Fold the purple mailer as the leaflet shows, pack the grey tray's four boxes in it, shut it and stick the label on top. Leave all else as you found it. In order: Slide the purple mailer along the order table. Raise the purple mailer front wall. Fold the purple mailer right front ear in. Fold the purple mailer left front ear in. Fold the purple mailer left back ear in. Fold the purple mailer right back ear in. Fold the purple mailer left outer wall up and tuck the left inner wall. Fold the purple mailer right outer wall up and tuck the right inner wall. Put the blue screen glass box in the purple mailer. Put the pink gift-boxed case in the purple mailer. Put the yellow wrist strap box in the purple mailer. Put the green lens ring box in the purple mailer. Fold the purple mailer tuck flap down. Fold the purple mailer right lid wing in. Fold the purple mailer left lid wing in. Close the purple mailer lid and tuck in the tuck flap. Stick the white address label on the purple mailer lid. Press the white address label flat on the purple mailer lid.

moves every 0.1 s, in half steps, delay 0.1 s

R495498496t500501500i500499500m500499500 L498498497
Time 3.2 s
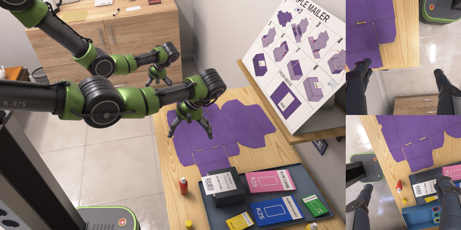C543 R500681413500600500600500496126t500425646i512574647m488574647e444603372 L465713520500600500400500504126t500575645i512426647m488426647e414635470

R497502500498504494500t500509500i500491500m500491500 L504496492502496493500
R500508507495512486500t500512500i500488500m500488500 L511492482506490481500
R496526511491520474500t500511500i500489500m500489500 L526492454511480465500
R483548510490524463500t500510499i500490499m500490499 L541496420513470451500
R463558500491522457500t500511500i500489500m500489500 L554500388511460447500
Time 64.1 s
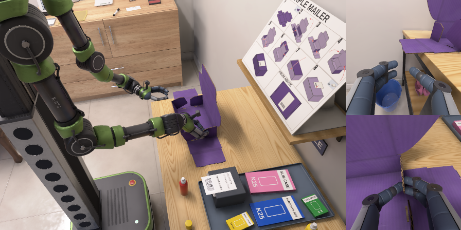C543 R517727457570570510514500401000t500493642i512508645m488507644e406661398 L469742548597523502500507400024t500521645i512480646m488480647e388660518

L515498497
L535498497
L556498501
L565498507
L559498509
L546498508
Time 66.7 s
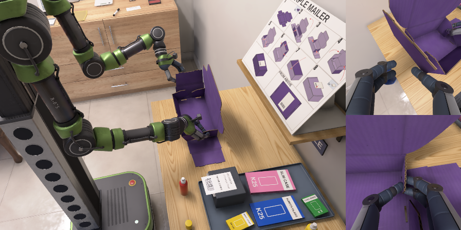C543 R517727455569570517513510401000t500494642i512510646m488506643e406661397 L492698523557580482459509409035t500528646i512475647m488475647e391660510

R497502510483500497500 L499560486477454509500t500506500i500498500m500498500
R496502508486500498500t500514493i500482491 L501550482486458505500t500510500i500494500m500494500
R498502507489500498500 L504538472491460504500t500506500i500498500m500498500
R495508504 L503528468485458506500t500508500i500495500m500495500
R493514500498498501500i500479490 L499524471473452510500t500506500i500497500m500497500
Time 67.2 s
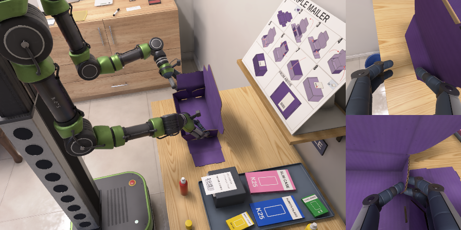C543 R518726456571570509513500401000t500494642i512513646m488505643e406661398 L493708519556582487490491401048t500535645i512470647m488470647e385661506

R488520501 L497524475461448511500t500507500i500496500m500496500
R488524501t500516490i500478490m500489495 L495524476455446513500i500499500m500498500
L497524475453446514500t500513501i500497500m500497500
R490524503 L497526475452444516500t500514502i500501500m500501500
R490522503 L495524476457446519500t500523502i500495500m500495500
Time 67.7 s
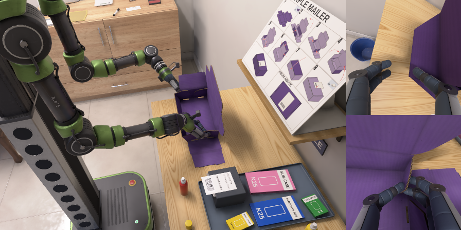C543 R518727456572569509512500401000t500496640i512516647m488506643e407661398 L491712515555581482527462412045t500528643i512466647m488466647e378661503

L493524478466452525500t500522502i500500501m500500499
L493520480474458529500t500531501i500493500m500493500
L496520481477460532500t500533500i500494500m500494500
L497518482483470527500t500533499
L501516482491482522500t500533498
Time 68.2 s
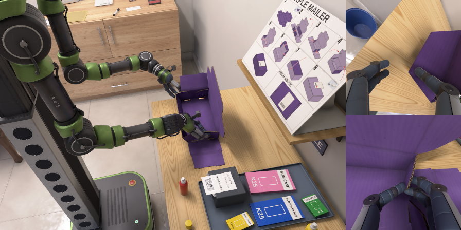C543 R518727456572569508512499401000t500497640i512518647m488507644e407661398 L488715514550584478559448439057t500535644i512460647m488460647e373661501

Lt500532498
R488520504501496504500 Lt500533498
Lt500529497
Lt500529497
L507506485504504502500t500523499i500501500m500501500
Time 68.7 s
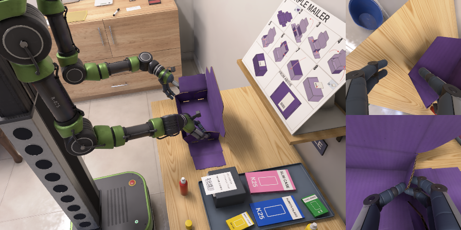C543 R518727456572569509512500401000t500497640i512518647m488508644e407661398 L487715513547586478566450444066t500542645i512459647m488459647e372661501

L509510496507510500500t500504501i500502500m500502500
L511516512514520495500t500494500i500506499m500506499
L514520532524538489500t500486498i500511499m500511499
L515518551539556482500t500477495i500518497m500518497
R491516504 L519508563550570473500t500485497i500512498m500512498
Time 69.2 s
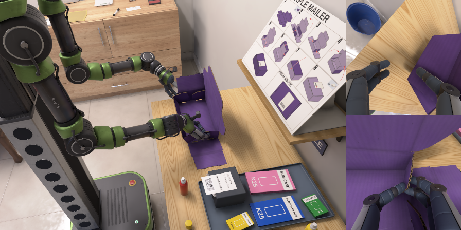C543 R517728456571570509513500401000t500498639i512515647m488509644e406661398 L489718517548585479552453428042t500528644i512469646m488469646e378661503

L520500565556580469500t500506502i500499501m500499501
R495506504 L521490559558586467500t500516504i500493502m500493502
R497496502 L521482552560588466500t500518504
R501490502501498504500t500514493i500480491m500484493 L519476543560588466500t500512502
R504486502500500510500 L517472537558588467500t500507501
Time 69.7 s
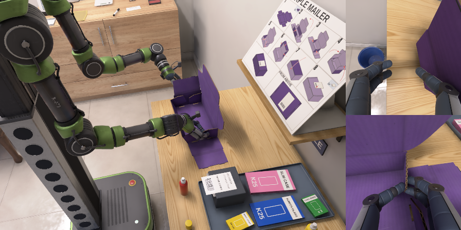C543 R517728457570571509514500401000t500496640i512511646m488509644e406661398 L494716530558580482487487402053t500538646i512468646m488468646e392660512

R506484501499500513500 L515472527555582470500t500503500
R504488499498500514500t500515491i500484492 L511474519550574473500t500500499
R504490499498500511500 L507480510537556480500t500498499
L504488505t500495499
Lt500495499
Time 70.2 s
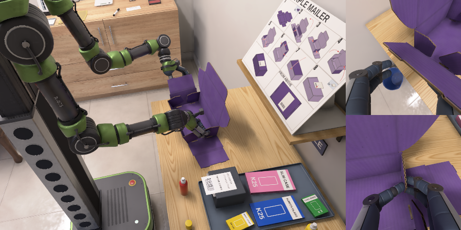C543 R518726457563577508514500401000t500496640i512510646m488509645e409661399 L497711534562575478443524422054t500539646i512468646m488468647e398659515

L499498498502502499500t500495500
hold
hold
L494498499500496500500i500501500m500501500
L471486494500476500500t500497500i500502500m500502500
Ri500485493m500483492 L446472488500456500500t500493498i500505499m500505499
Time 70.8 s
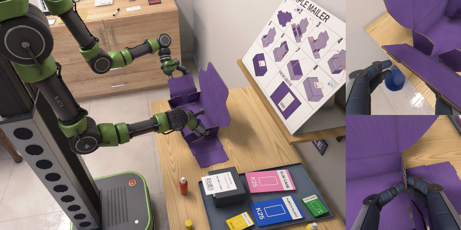C543 R518726457563577508514500401000t500496640i512510646m488509645e409661399 L497711534563575479443525422049t500534646i512468646m488468647e397659514

L433460483t500485496i500511498m500511498
R496500498502500496500 L440452482500486500500t500484496i500513498m500513498
L463456473495500504500t500487497i500511498m500511498
R497504500502500496500 L489464461490498510500t500508503i500495502m500495502
L510476446482486516500t500513504i500492502m500492502
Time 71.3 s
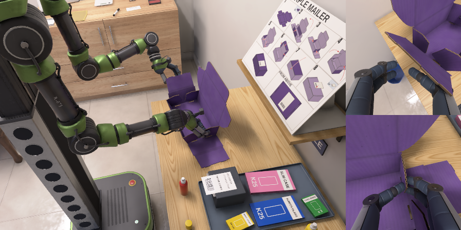C543 R518726457564576509514500401000t500496640i512510646m488509645e409661399 L485703531564576489457523413019t500517642i512481644m488481644e384661507

R499502498500500497500 L521486440477476519500t500514504m500492502
R499500498500500497500 L525504442470468520500t500511502i500495501m500495501
L527520453466462518500t500509501i500496500m500496500
R496500498500500497500 L527534470471464511500
R496502501502500496500 L526538481480468507500t500505500i500497500m500497500
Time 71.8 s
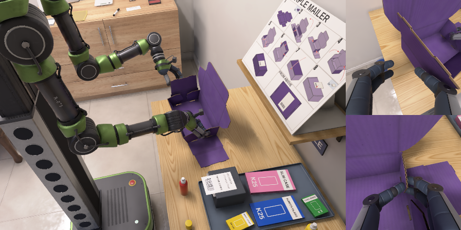C543 R518726457565576509514500401000t500496640i512511646m488509645e408661399 L490703519556582485475500403047t500535647i512471647m488471647e386661507

R494504499501500494500 L519536479488468504500t500502499
R492510499501500492500 L510530470491466504500t500503499i500497500m500497500
R489518498501500492500 L501526467480458507500
R486524498501498492500 L497522472467454509500t500506500i500497500m500497500
R486524498501498494500 L493520478456450510500t500508501
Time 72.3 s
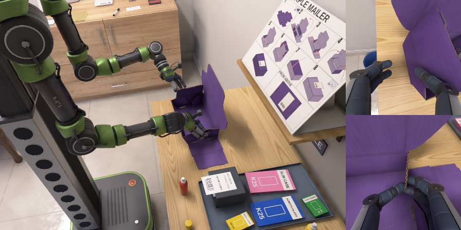C543 R517727456569572509513500401000t500496640i512513647m488508644e407661398 L493710515555583490502487401047t500532645i512467647m488467647e382661505

R487522499 L493520480451448511500t500511501i500498500m500498500
L492520479448446511500t500514501
Rt500514492i500479490m500485493 L493520478451448511500t500518502i500498500m500498500
R489520498 L492518479459452515500t500523502i500496500m500496500
L490516483468456521500i500498500m500498500
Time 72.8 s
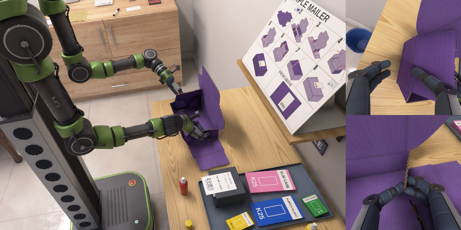C543 R517728457571570509513499401000t500496640i512512646m488509644e406661398 L491714511554582480540455420052t500534645i512465647m488465647e376661503

Rt500515492i500481492 L486512488475460523500t500520499i500494500m500494500
R492516499 L486512491479464525500t500515499
L491508494486476518500
L496506495494488509500t500505500
Lt500501500
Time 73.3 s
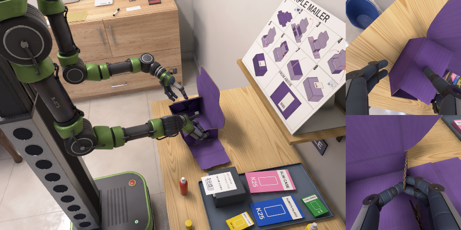C543 R517728456571570509513499401000t500495641i512512645m488509644e406661398 L489716509546586478565451442079t500555645i512459647m488459647e373661501

Lt500497500
Lt500495501
Lt500493501
Lt500491501
Lt500490501
